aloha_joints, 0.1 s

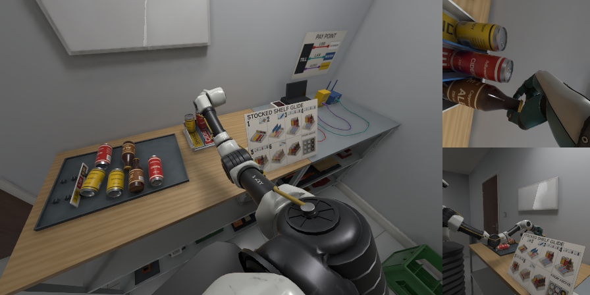R joints 51 22 63 4 -52 -55, 700 -518 187, 36 -73 -58, 90 44 1, 13, tips 15 28 124, 15 65 125, 7 45 62, -10 43 56, -22 41 51. Torso joints 357. Base. Head -40 43. Camera 72 -59 602, 54 -47 -70, -64 -77 2
[0.887, 0.386, 1.101, 0.074, -0.902, -0.954, 0.13, 0.015, 0.028, 0.124, 0.015, 0.065, 0.125, 0.007, 0.045, 0.062, -0.010, 0.043, 0.056, -0.022, 0.041, 0.051, 0.357, 0.000, 0.000, 0.000, -0.698, 0.749]

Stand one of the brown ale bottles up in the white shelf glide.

[0.927, 0.379, 1.022, 0.071, -0.860, -0.971, 0.00, 0.015, 0.045, 0.119, 0.018, 0.048, 0.120, 0.007, 0.045, 0.062, -0.010, 0.043, 0.056, -0.021, 0.041, 0.051, 0.357, 0.000, 0.000, 0.000, -0.696, 0.749]
